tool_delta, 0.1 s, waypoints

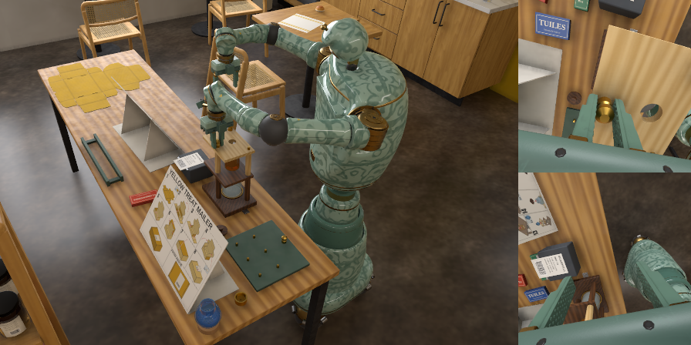R -101 944 1653, 0 100 0, 84 0 54, 79. L -114 997 1325, 0 100 -1, 83 0 55, 20. Base. Camera 1292, 3 65 76, 100 -4 0

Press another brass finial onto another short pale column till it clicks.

R499500500500500499500 L499499502499500501517 B500501499
